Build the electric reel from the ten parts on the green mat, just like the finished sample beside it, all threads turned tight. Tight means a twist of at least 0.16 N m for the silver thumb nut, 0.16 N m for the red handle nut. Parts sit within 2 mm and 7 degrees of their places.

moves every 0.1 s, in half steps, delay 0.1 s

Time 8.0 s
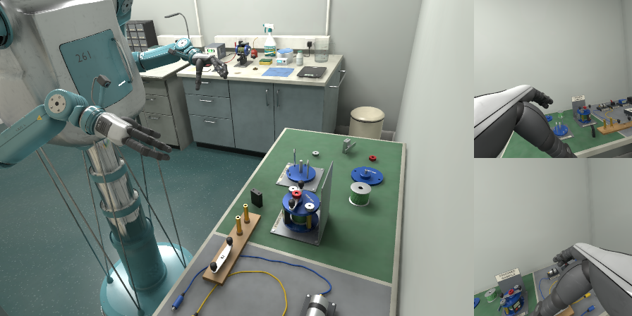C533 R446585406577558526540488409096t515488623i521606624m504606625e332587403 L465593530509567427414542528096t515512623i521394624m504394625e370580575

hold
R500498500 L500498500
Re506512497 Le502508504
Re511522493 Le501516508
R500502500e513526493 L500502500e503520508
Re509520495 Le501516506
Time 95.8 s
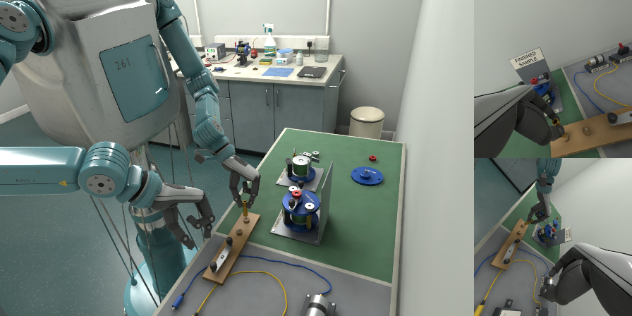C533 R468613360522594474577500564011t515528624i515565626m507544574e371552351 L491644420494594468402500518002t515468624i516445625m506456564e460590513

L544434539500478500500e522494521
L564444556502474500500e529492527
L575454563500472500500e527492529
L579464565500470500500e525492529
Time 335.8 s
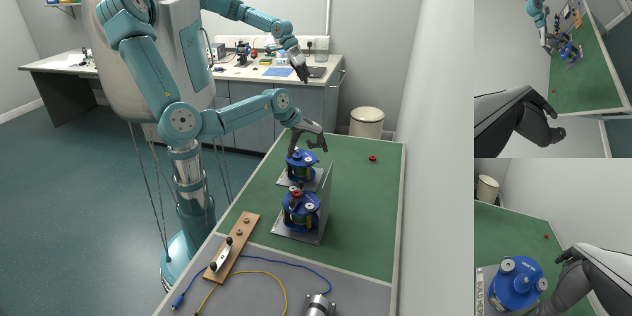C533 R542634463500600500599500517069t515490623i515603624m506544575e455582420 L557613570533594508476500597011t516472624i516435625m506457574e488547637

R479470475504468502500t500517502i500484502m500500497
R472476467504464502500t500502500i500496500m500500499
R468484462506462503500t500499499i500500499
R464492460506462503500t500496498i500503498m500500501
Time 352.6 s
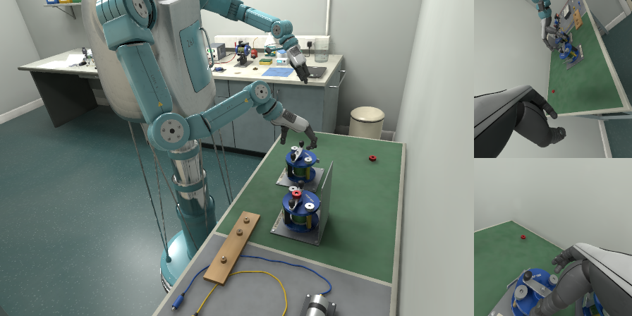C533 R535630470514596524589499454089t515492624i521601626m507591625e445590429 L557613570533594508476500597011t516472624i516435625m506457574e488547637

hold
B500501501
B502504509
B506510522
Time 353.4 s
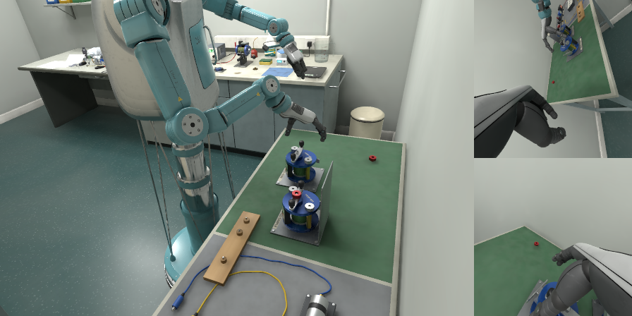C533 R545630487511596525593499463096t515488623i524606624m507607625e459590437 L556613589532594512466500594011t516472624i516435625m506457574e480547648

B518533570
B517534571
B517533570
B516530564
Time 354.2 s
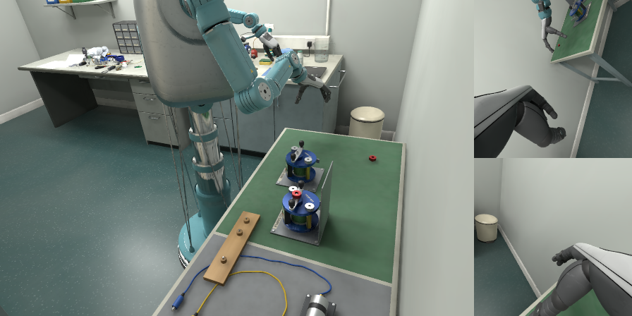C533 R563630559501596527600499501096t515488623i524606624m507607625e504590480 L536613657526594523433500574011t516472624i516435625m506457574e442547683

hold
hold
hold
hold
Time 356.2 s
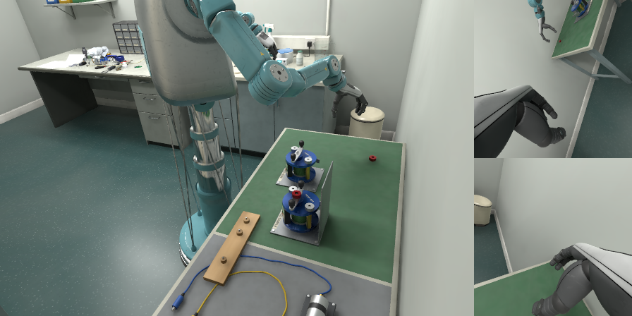C533 R589631517499599511599500511074t515502624i524591626m507592625e513574458 L533613662525594524430500572011t516472624i516435625m506457574e439547685

R548526413492496499500
R546530415492498499500
R543534418490498499500
R538538432492498499500
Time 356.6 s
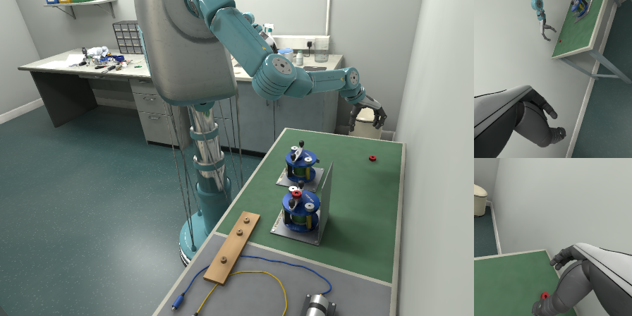C533 R600637498499600506599500514074t515502624i524591626m507592625e516569455 L533613662525594524430500572011t516472624i516435625m506457574e439547685

R530538449494498497500
R518534468494498497500
R508526485m500499500
R503516494
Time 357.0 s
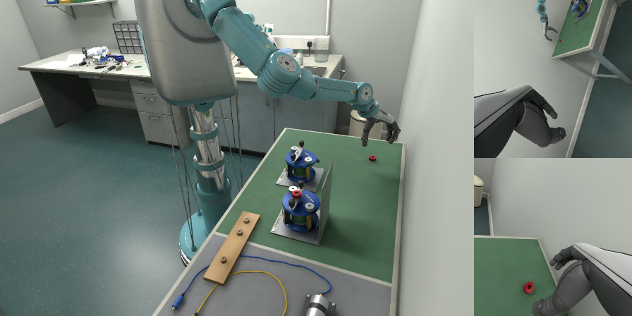C533 R606645486500600501599500515074t515502624i524591626m507592625e519569458 L533613662525594524430500572011t516472624i516435625m506457574e439547685

R502508498
hold
hold
hold
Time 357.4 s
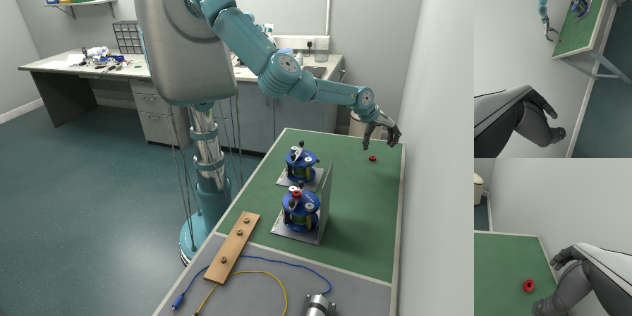C533 R607647486501600500599499515074t515502624i524591626m507591625e520570460 L533613662525594524430500572011t516472624i516435625m506457574e439547685

hold
hold
R498502500
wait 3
R498510504t500506500i500495500m500494500
R497524508500500502500t500511500i500490500m500489500
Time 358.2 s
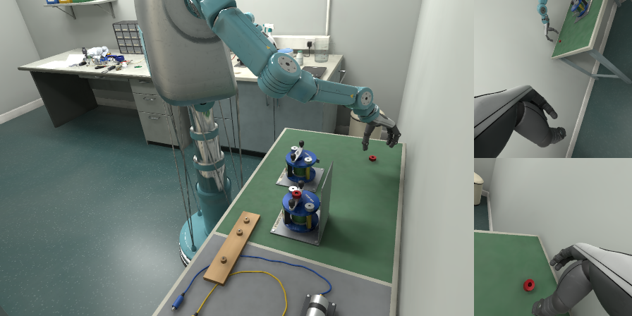C533 R606647486500600500599499515074t515502624i524591626m507591625e520570460 L533613662525594524430500572011t516472624i516435625m506457574e439547685

R497540512t500512500i500489500m500488500
R496548514t500511500i500489500m500488500
R495550511t500510500i500488500m500488500
R497542506498500500500t500509500i500488500m500488500
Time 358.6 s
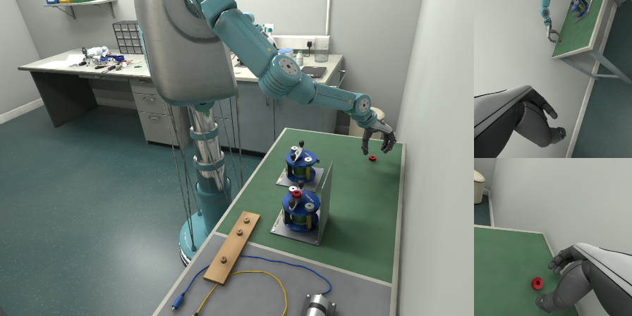C533 R606655488499600500599500515049t515515624i524579626m507578625e521573465 L533613662525594524430500572011t516472624i516435625m506457574e439547685

R500528502t500509500i500487500m500488500
R500518502t500510500i500487500m500488500
R500510500t500511500i500493500m500494500
Rt500506500m500499500
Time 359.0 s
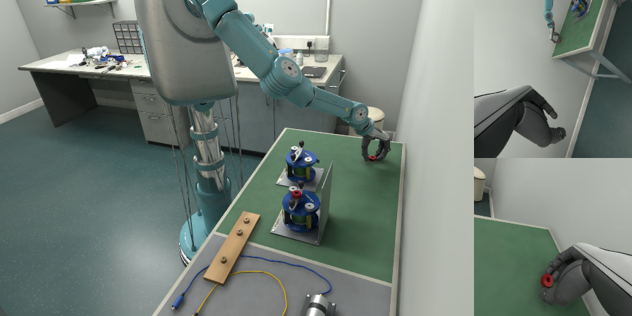C533 R605661489499600499599501515022t515526625i524563626m507563626e522575470 L533613662525594524430500572011t516472624i516435625m506457574e439547685

R500502500t501503498i499496498m500498498
Rt501507497i499493497m499494497
Rt501510496i498492497m499493497
Ri499494498m500495498
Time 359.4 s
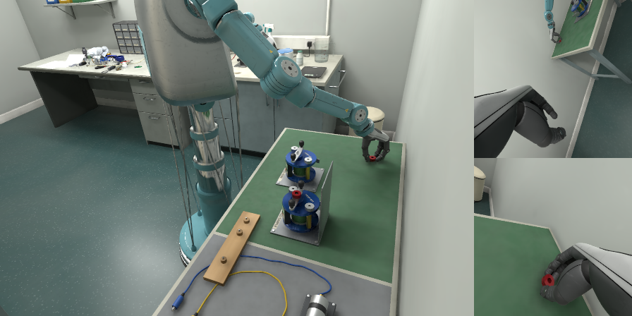C533 R605662489500600499599501515017t515528624i524560625m506560625e522576471 L533613662525594524430500572011t516472624i516435625m506457574e439547685

Rt501512497i499493498m500496499
hold
hold
hold
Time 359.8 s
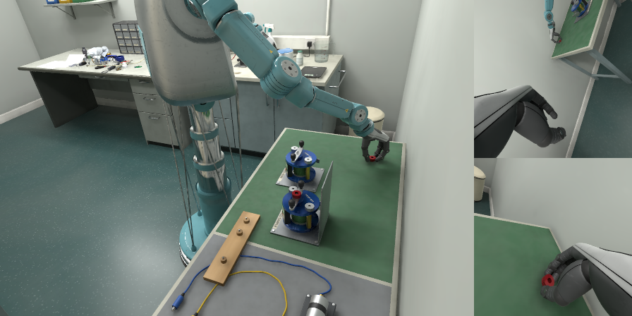C533 R605662489500600499599501515016t515529624i524560625m506559625e522576471 L533613662525594524430500572011t516472624i516435625m506457574e439547685

R500490500500498500500
R500478500500492500500
R496472500500482500500
R494472499500472500500
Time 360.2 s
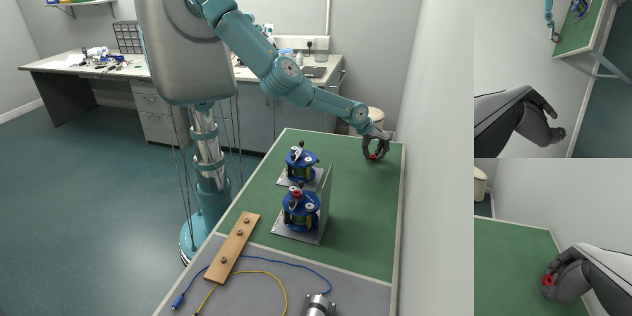C533 R605660489500600499598500518016t515529624i525560625m506559625e522575469 L533613662525594524430500572011t516472624i516435625m506457574e439547685

R490472499500466500500
R488472501502462500500
R484472500502462502500
R482474500500462500500
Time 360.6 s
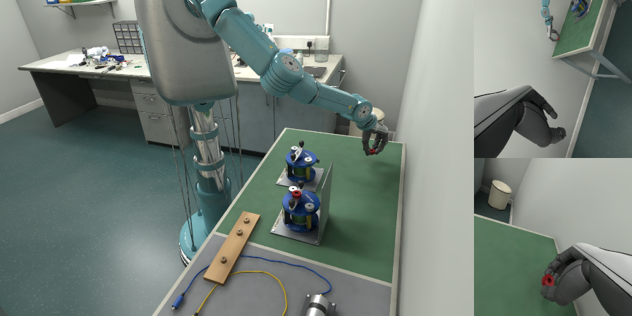C533 R603654489500600499592500540016t515529624i525560625m506559625e522570462 L533613662525594524430500572011t516472624i516435625m506457574e439547685

R480474500500462500500
R480476500500462500500
R480478502502460500500
R478478502500460500500
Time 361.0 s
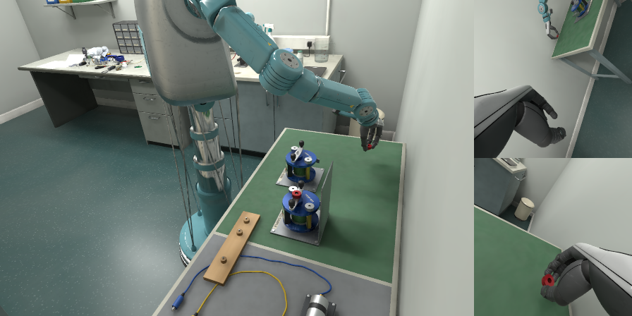C533 R599648489500600499577501564016t515529624i525560625m506559625e521568458 L533613662525594524430500572011t516472624i516435625m506457574e439547685

R476478499500462502500
R476480499500462502500t503511497
R476480499500462500500
R476480499500462500500
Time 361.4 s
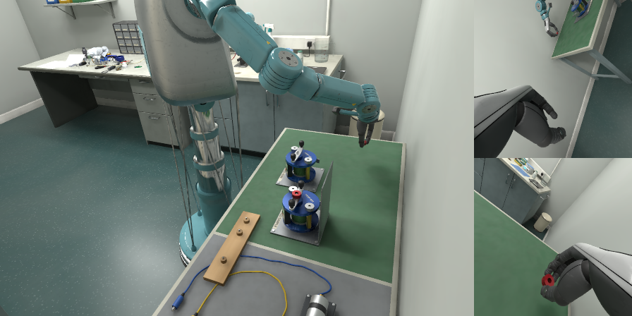C533 R594644489500600500556501583016t515529624i525560625m506559625e520566456 L533613662525594524430500572011t516472624i516435625m506457574e439547685

R476482499500462502500e507486495
R476482501500462502500
R476482501500462500500
R474482499500462500500
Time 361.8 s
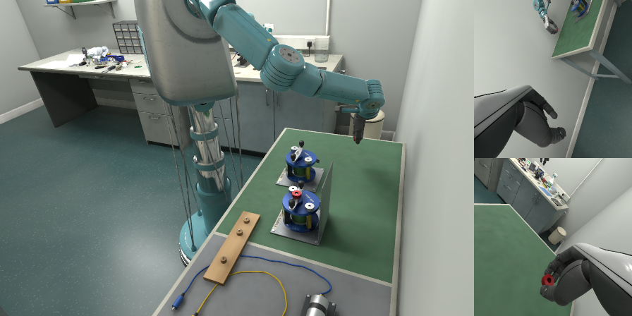C533 R589640489500600499530501595016t516529624i525560625m506558625e521564454 L533613662525594524430500572011t516472624i516435625m506457574e439547685

R474482499500462500500
R474482501500462502500
R474482501500462502500t500511498i498492498
R474484501500462502500
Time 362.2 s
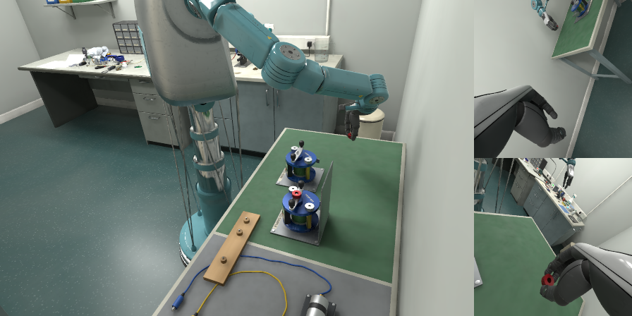C533 R584636489500600499502501600016t516529624i525560625m506558625e522562454 L533613662525594524430500572011t516472624i516435625m506457574e439547685

R474484499500462500500
R474484499500462500500
R474484499500462500500
R474482501500462502500
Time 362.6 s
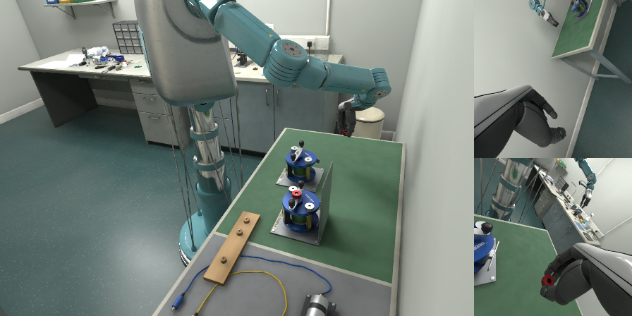C533 R578632489500600499474501597016t515528624i524560626m506558625e523560454 L533613662525594524430500572011t516472624i516435625m506457574e439547685

R474482501500462502500
R474484501500462500500
R474484501500462500500
R474484501502464502500
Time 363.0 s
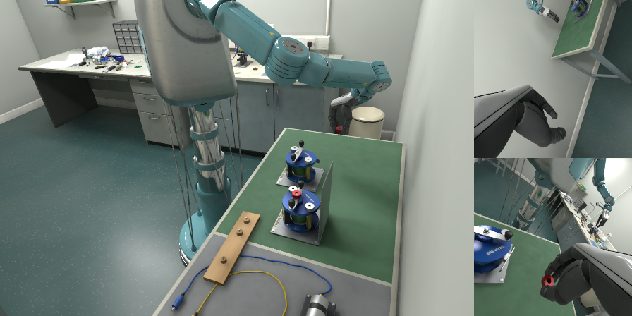C533 R572629489500600499448501585016t515528624i524560626m506558625e524559453 L533613662525594524430500572011t516472624i516435625m506457574e439547685

R474484501502464502500
R474484499500462500500e505486494
R472484499500462500500
R472484499500462500500
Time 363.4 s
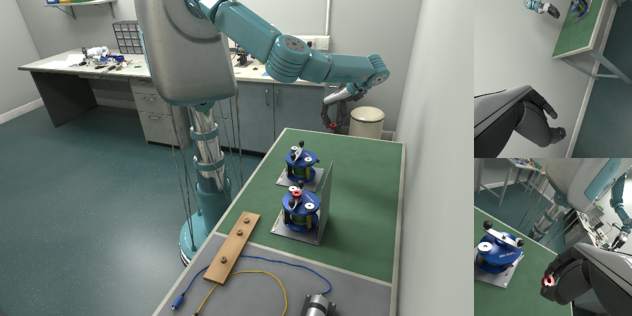C533 R567625489500600500427500568016t515528624i524560626m506558625e524557453 L533613662525594524430500572011t516472624i516435625m506457574e439547685

R472484501500462502500
R474484501500462502500
R474484501500462500500
R472484499500462500500
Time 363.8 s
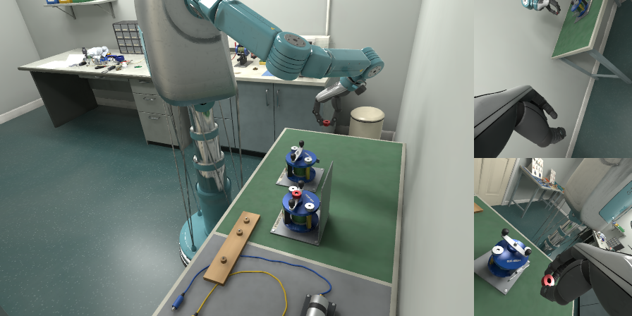C533 R561622489500600500411500545016t515528624i524560626m506558625e525556452 L533613662525594524430500572011t516472624i516435625m506457574e439547685

R472486499500462500500
R474486501500462500500
R472486501500464502500
R472488501500464502500
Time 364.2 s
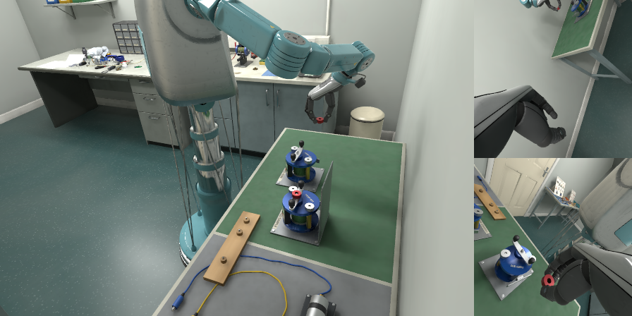C533 R555618489501600500402501518016t515528624i524560626m506558625e524554450 L533613662525594524430500572011t516472624i516435625m506457574e439547685

R472490501500462500500
R470490501500462500500e501486492
R470494501500462500500e503482492
R472500501500464502500t502512497i498492497m500497499e502488496
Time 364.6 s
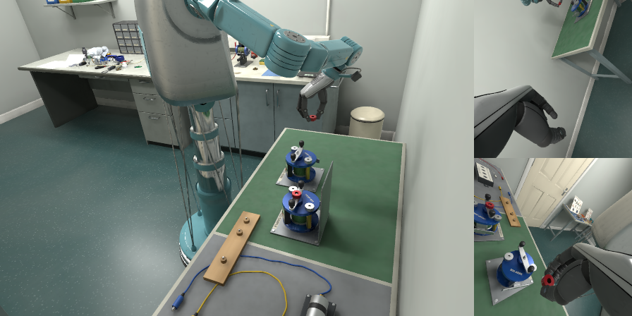C533 R549616489500600500401500490016t515528624i524560626m506558625e524553449 L533613662525594524430500572011t516472624i516435625m506457574e439547685

R478510500500468502500
R486514498500472500500
R494510501500484500500
hold
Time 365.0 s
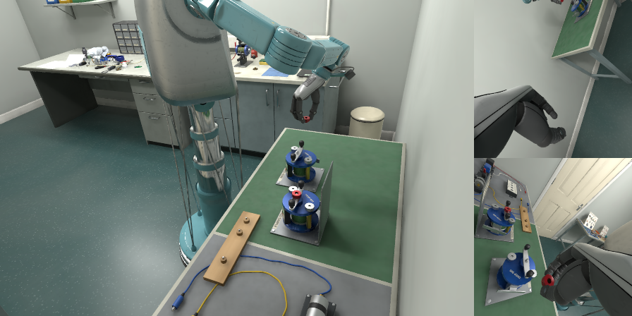C533 R544617489500600500406500466016t515528624i524560626m506559625e524552449 L533613662525594524430500572011t516472624i516435625m506457574e439547685

R500502500500500500500
hold
B499499500
B493493499
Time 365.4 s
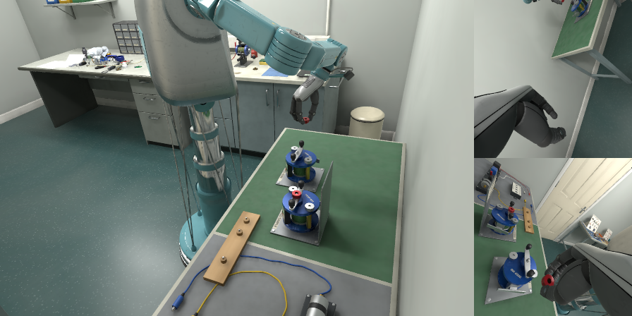C533 R544618489500600500407500464016t515528624i524560626m506559625e524552449 L533613662525594524430500572011t516472624i516435625m506457574e439547685

B482483499
B473474499
B470471499
B473474498
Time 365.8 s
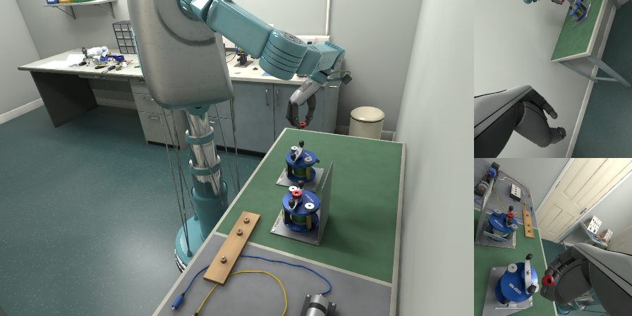C533 R538618478500600500407500464016t515528624i524560626m506559625e520552441 L527613651525594524431500572011t516472624i516435625m506457574e435547676

B483484499
hold
hold
hold
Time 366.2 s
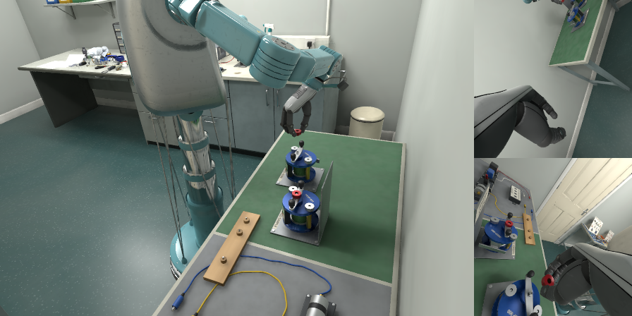C533 R534618470500600500406500465016t515528624i524560626m506559625e514552430 L524613643525594524431500572011t516472624i516435625m506457574e430547666

hold
hold
hold
hold
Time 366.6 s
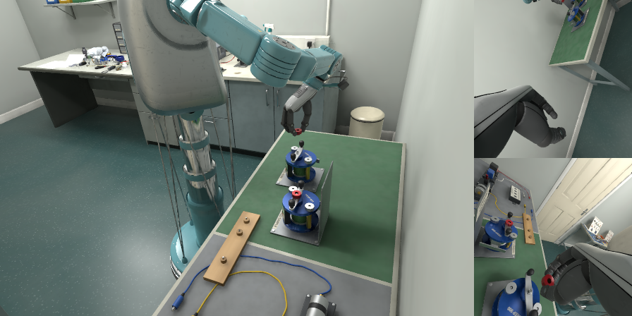C533 R534618471500600500407500465016t515528624i524560626m506559625e515552431 L524613644525594524431500572011t516472624i516435625m506457574e430547667

R502514502
R500530500
R500544500
R500550502
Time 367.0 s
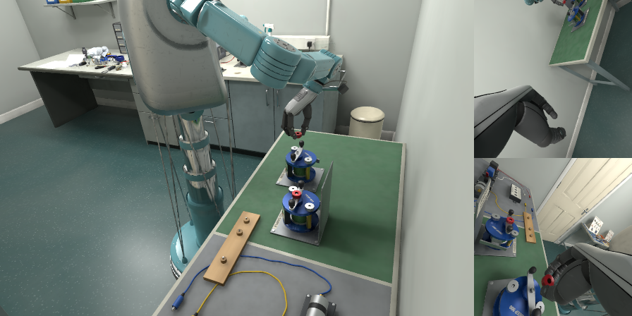C533 R534622471500600500406500465016t515528624i524560626m506559625e515553432 L524613644525594524431500572011t516472624i516435625m506457574e430547667

R500542502
R500528502
R500516500
R500508500
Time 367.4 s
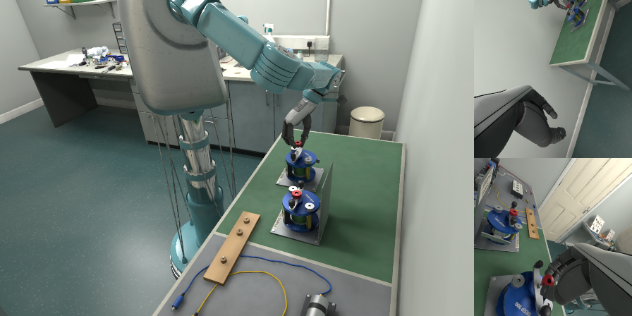C533 R534630471500600500406500465016t515528624i524560626m506559625e515557434 L524613644525594524431500572011t516472624i516435625m506457574e430547667

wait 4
R502500500
hold
R502500502
hold
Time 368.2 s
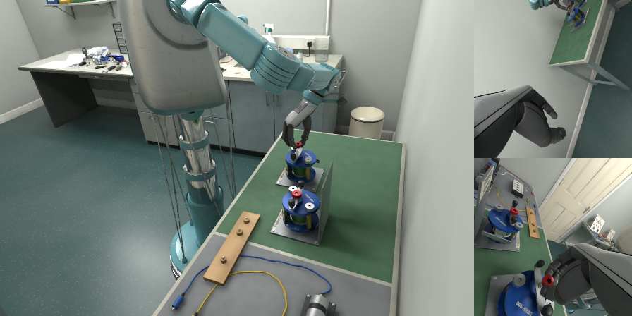C533 R535631471500600500406500465016t515528624i524560626m506559625e515558434 L524613644525594524431500572011t516472624i516435625m506457574e430547667

hold
hold
R498502500500500498500
R496506498503500494500
R496510498
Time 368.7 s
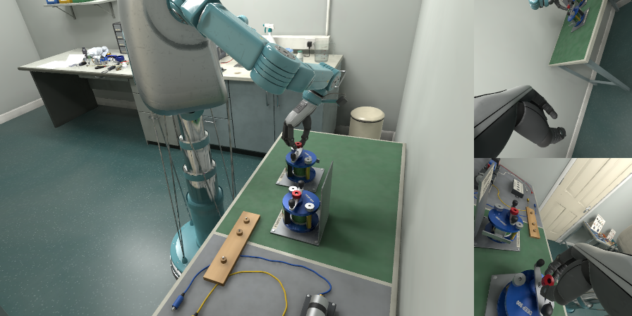C533 R534631471501600500407501464016t515528624i524560626m506559625e515558435 L524613644525594524431500572011t516472624i516435625m506457574e430547667

R498512498500500498500
R500510500
R500508500
R500506500
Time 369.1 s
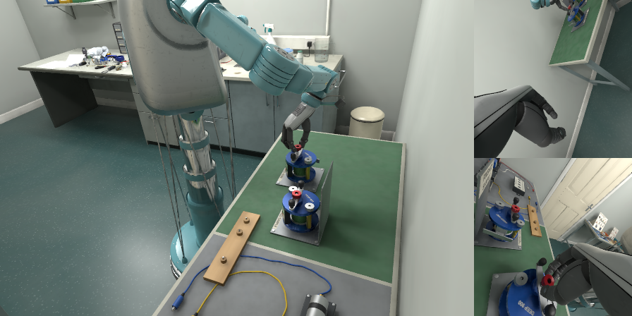C533 R534633471503600501407503465016t515528624i524560626m506559625e514558434 L524613644525594524431500572011t516472624i516435625m506457574e430547667

R500506500
R500506500
R500506500
R500506500
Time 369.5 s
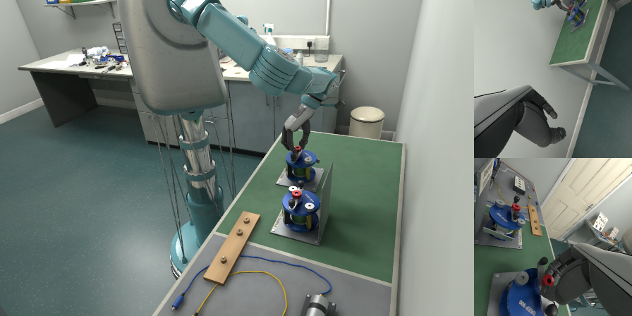C533 R534635471503600501407503465016t515528624i524560626m506559625e514558434 L524613644525594524431500572011t516472624i516435625m506457574e430547667

R500504500
hold
hold
R502502502500508500500t501512496m500498499
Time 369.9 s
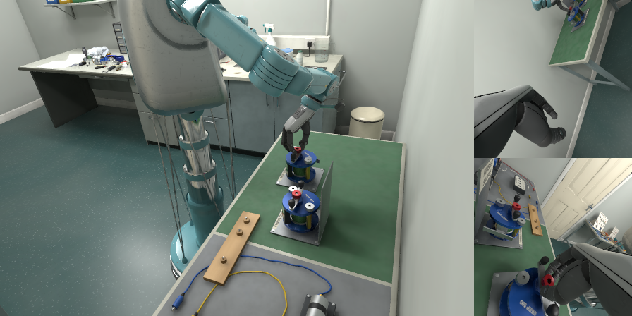C533 R534635471503600501407503465016t515528624i524560626m506559625e514559435 L524613644525594524431500572011t516472624i516435625m506457574e430547667

R502502502500522500500
R502500502500542500500
R502500502500560500500
R502500502500576500500
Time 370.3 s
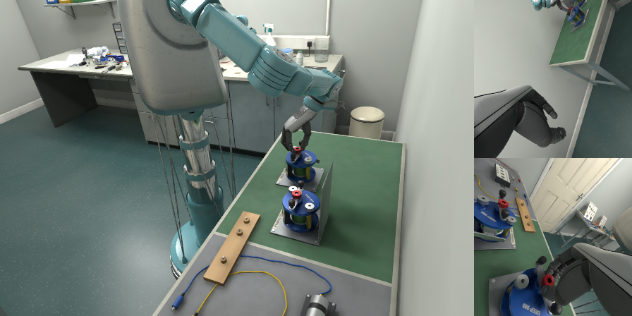C533 R534635471503600500401502486016t514529624i524560626m506559625e513559434 L524613644525594524431500572011t516472624i516435625m506457574e430547667

R502500500502588498500
R502500500502592498500
R504500500500594500500
R504500500500594500500
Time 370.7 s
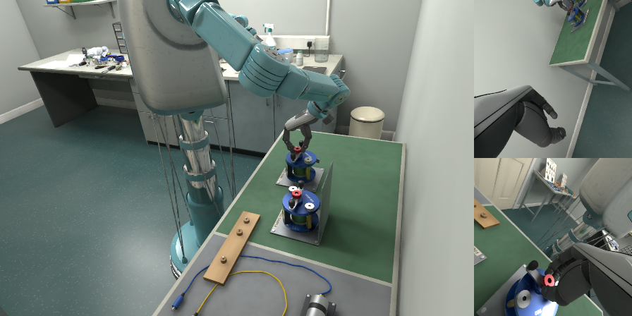C533 R535635471502600499412503548016t514529624i524560626m506559625e508556427 L524613644525594524431500572011t516472624i516435625m506457574e430547667

R504500498500594500500e467456458
R504502498502594500500
R502502498502588498500
R502500498500556498500
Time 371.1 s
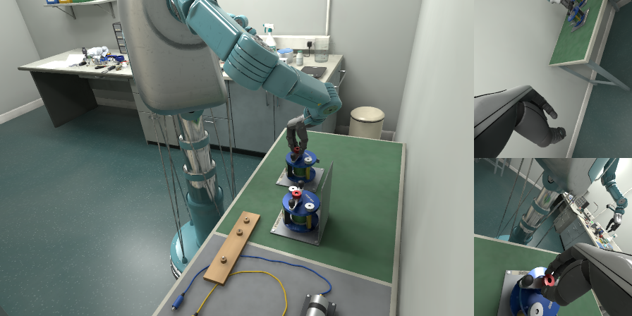C533 R535636471500600498463502593016t514529624i524560626m506560625e501548419 L524613644525594524431500572011t516472624i516435625m506457574e430547667

hold
R502500498500502500500
hold
Rt502508498i499493498
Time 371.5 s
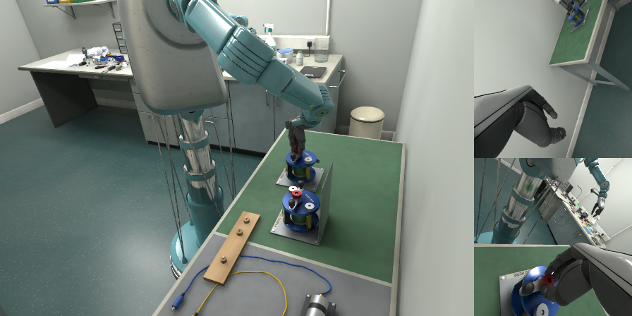C533 R535635471500600498480502598016t514529624i524560626m506560625e498544416 L524613644525594524431500572011t516472624i516435625m506457574e430547667

R500500498500494498500t501503500i500498500m500499500
R500500498502484498500t500499500i500501500m500501500
R500500498502456500500t500499500m500501500
R500500498500426500500t500498500i499501500m500502500
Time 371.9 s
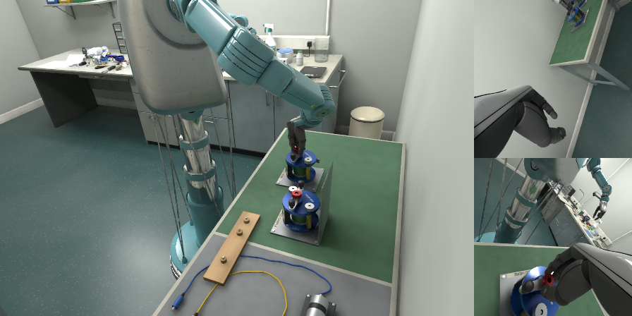C533 R535635471501600499472501596018t514528624i524562626m506561626e498544416 L524613644525594524431500572011t516472624i516435625m506457574e430547667

R498500498500410500500t500497500i499501500m500502500
R498500498500406500500t500497500i500503500m500504500
R500500500500408500500t500499500i500502499m500503499
R500500500498408502500t500501500
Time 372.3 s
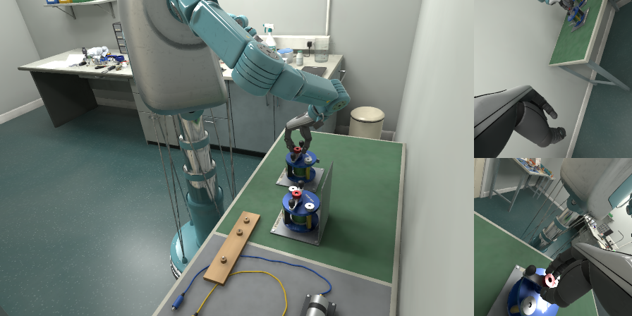C533 R535635471501600501419501559024t514526624i524565626m506565626e504553423 L524613644525594524431500572011t516472624i516435625m506457574e430547667

R500500500498408502500t500501500i500503500m500503500
R500500500498408500500t501500500i500502500e534512536
R498500500498408500500
R498500502500416500500
